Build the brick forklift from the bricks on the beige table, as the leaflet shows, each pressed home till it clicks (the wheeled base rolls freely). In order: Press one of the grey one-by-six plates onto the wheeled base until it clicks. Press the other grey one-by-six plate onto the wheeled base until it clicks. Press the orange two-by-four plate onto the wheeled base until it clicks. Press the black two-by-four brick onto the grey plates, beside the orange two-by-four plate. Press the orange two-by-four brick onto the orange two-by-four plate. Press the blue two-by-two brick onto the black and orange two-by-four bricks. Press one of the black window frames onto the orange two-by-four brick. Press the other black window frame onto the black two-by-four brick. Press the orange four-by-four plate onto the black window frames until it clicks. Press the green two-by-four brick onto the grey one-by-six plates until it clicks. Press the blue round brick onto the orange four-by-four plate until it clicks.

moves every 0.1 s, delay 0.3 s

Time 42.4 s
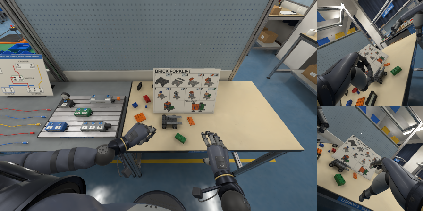C550 R551636303500577564500436577096t515488623i521606624m504606625r487607622l472604602e583619180 L493636319548577541441564450000t517460605i520449607m507456567r490458560l479460554e379594269 E515550

Lt501499499i501501499m500500497r500499497l500499498
Lt500501500i499500500m500499498 B507500497
Lt500501501i498499501m500500501r500500501l500500501 B519500492
Li499500500m500500503r500501503l500501502 B532500487
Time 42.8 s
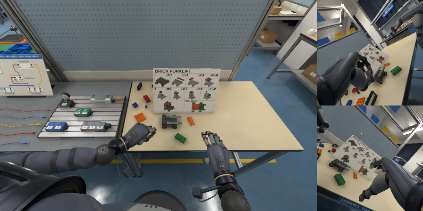C550 R551636304500577564500436577096t515488623i521606624m504606625r487607622l472604602e583619180 L493636319548577541441564450000t517460604i521449607m507456563r490457556l478458551e379594269 E515550

Lt501496498i501503498m500501504r500501503l501501503 B543499483
Lt502490494i502509494 B552499478
L501500502500501500500t502489493i502510493m500500499r499500499l500499499 B558499477
Lt501494497i501506497m500500497r499499497 B561499476
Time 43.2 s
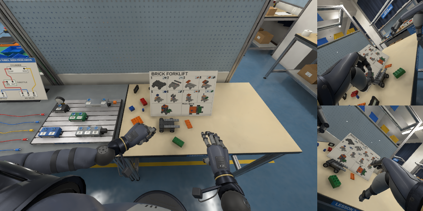C550 R551635304500577564500436577096t515488623i521606624m504606625r487607622l472604602e583619178 L493636319548577541441564450000t517460605i520449607m507456566r490458559l479459554e379594265 E515550

Lt501499500i501501500l500499498 B561498474
Lt501500500i501500500m500499498 B559498475
Lm500499501r500500501l501501500 B553499480
Lm500500502r500501502l501501502 B545499484
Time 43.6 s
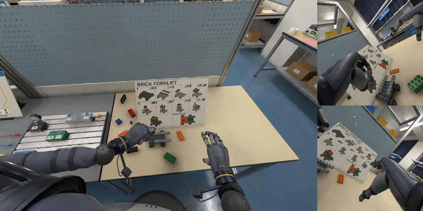C550 R551636303500577564500436577096t515488623i521606624m504606625r487607622l472604602e583619180 L493635319549577541441564451000t517460605i520449607m507456564r490457557l478458552e380594269 E515550

L499499497t500499500m500501503r500501503 B534499487
Lt501493497i501506496m500501503l500501502 B522500492
Lt502487493i502512492m500500501
Lt502487492i501512492m500500497r500499498l500499498
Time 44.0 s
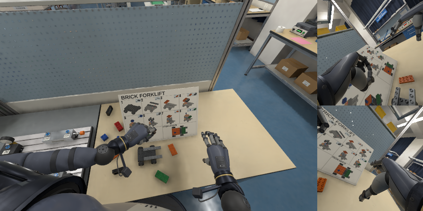C550 R551636303500577564500436577096t515488623i521606624m504606625r487607622l472604602e583619178 L493636318549577541441564450000t518461605i520448607m507456566r490458559l479459553e379594267 E515550

Lt501493495i500507495m500500497l501499498
Lt501498498i501503498m500500497r500499497l501499498
Lt501502500i501499500m500500497r500499498l500499498
Lm500499499r500500499l500500499
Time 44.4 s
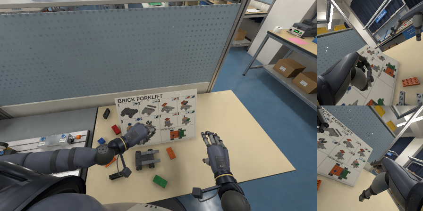C550 R551635304500577564500436577096t515488623i521606624m504606625r487607622l472604602e583619180 L493635319549577541441564451000t516459605i519450607m507456565r490458558l478459553e380594269 E515550

Li500499500m500500502r500501501l500501501
Lt500497499i500502499m500500504r500501503l501501503
Lt502491495i502508494
Lt503486491i503513490m500500501r500500501l501500500
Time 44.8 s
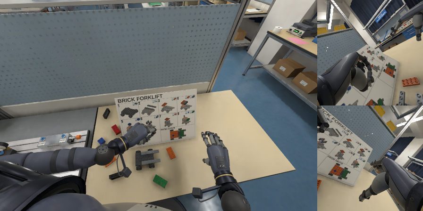C550 R551636303500577564500436577096t515488623i521606624m504606625r487607622l472604602e583619180 L493635318549577541441564451000t517461605i520448607m507456564r490458557l478459552e379594268 E515550

L502500500t502489493i503510492m500500498r500500498l500500498
L508500499498501501500t501497498i502502497m499500500r500500499l501500500
L515499497496502503500t499511502i499485501m500502504r500501504l501501504
L522499496493504506500t497522503i497473502m500501509l500501504
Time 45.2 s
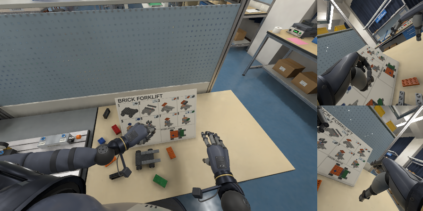C550 R551636303500577564500436577096t515488623i521606624m504606625r487607622l472604602e583619180 L494636318549577541441563450000t517459604i519449606m507456565r490458558l479459552e379594269 E515550

L526501496490506508500t498523503
L527505496488507510500t500514501r500500502l500500502
L527510495487508511500i499497500r500500502
L525516495488509512500i499500500r500500502l500500502
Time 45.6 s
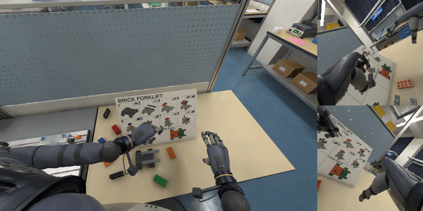C550 R551636303500577564500436577096t515488623i521606624m504606625r487607622l472604602e583619180 L502636317544584530433554448022t515478607i518425608m507457573r490459562l479460556e385596280 E515550

L522522495488509512500r500500502l500500502
L519527497488508512500t500499500i500501500
L515532498489508512500i500501500r500501501
L512537499489509512500r500501501e530495528
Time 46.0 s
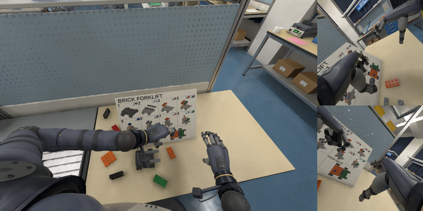C550 R551636303500577564500436577096t515488623i521606624m504606625r487607622l472604602e583619180 L514645313529596507418528451029t516483607i516423608m506457574r490459565l478461559e397597297 E515550

L509539500490509512500i500501500e530494525
L506535501493507510500t500499500e526498517
L504531500495504507500e520501510
L501524499497502503500
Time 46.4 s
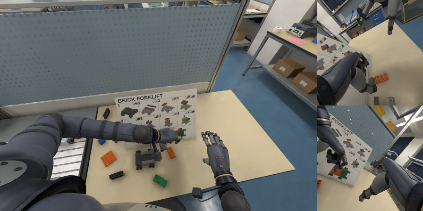C550 R551636303500577564500436577096t515488623i521606624m504606625r487607622l472604602e583619180 L518659312513599491409508458027t516483607i516424608m506457574r490460566l478461559e411595309 E515550

L500517499
L500509499
hold
L500500500
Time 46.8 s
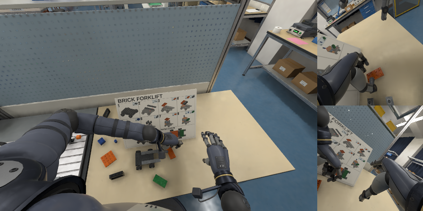C550 R551636303500577564500436577096t515488623i521606624m504606625r487607622l472604602e583619180 L518671312506599485407500462026t516482607i516424608m506457574r490460566l478461559e417597311 E515550

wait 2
L499509500
L498517500
L499518500
L500514500
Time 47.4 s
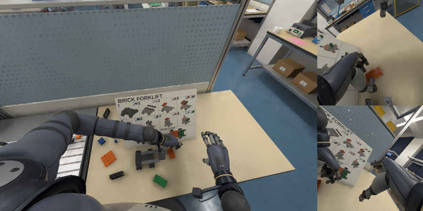C550 R551636303500577564500436577096t515488623i521606624m504606625r487607622l472604602e583619180 L518672312506599486408500462026t516482607i516424608m506457574r490460566l478461559e417598310 E515550

L500508499
hold
hold
L499502500i500501499
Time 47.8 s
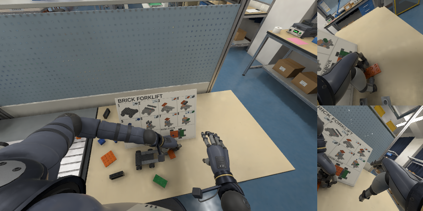C550 R551636304500577564500436577096t515488623i521606624m504606625r487607622l472604602e583619180 L518678312506599485407500462026t516482606i516424608m506457574r490460566l478461559e418600309 E515550

L499500500t501496500i500504500
Li500505500
L500500500500500500500t501496500i501505500
Li501505500
Li500505500
